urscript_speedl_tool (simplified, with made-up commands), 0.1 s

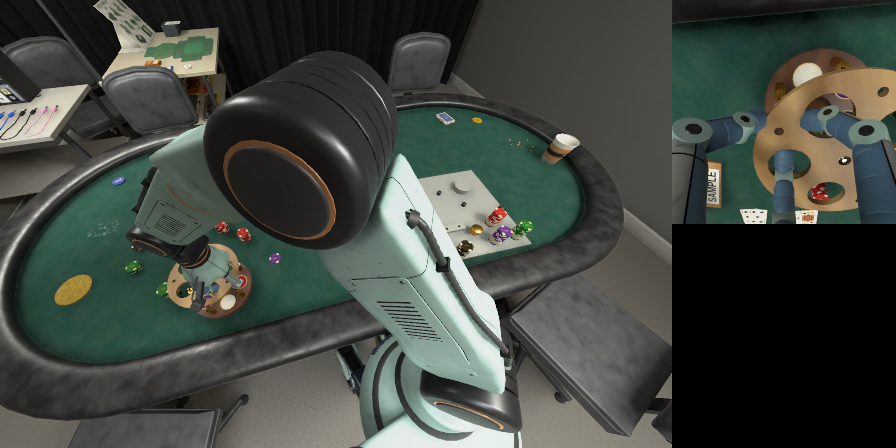R -286 562 204, -1 100 1, -94 -2 33, 31, tips 0 -25 145, 20 12 145, -21 12 145. Base. Camera 1477, 0 83 56, 100 0 0

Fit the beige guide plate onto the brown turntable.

speedl(in_tool([0.000, -0.003, 0.038, 0.00, 0.00, 0.00]), a=5)
rq_move(225)
set_thumb([0.000, 0.000, 0.000])
set_index([0.000, 0.000, 0.000])
set_middle([0.000, 0.000, 0.000])
set_base([0.000, 0.000, 0.00])
